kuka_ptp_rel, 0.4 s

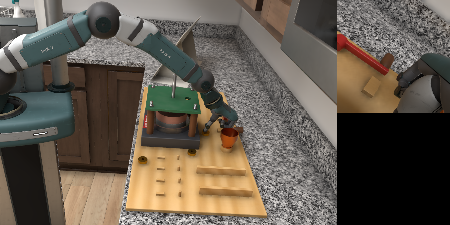R joints -82 56 71 20 15, 130 709 949, -16 -3 -99, 33 94 -8, 30, tips 18 -8 124, 20 35 71, 5 40 64. Torso joints 700. Base. Camera 980 180 1556, -82 31 -49, 31 95 8

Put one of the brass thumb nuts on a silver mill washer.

PTP_REL {A1 -0.09, A2 0.59, A3 -0.51, A4 -0.08, A5 0.08}
SET_thumb({thumb_x 1.0, thumb_y 3.4, thumb_z 0.4})
SET_index({index_x 0.0, index_y 0.9, index_z 0.3})
